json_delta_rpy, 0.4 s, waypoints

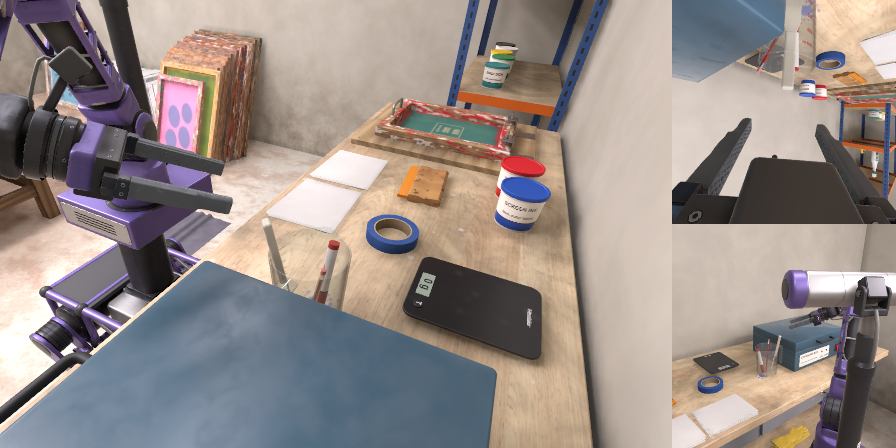R 484 -247 272, 67 64 -38, -69 73 1, 80. Camera 763 -552 493, -31 76 -57, 91 41 5

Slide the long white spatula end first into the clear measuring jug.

{"done": true}
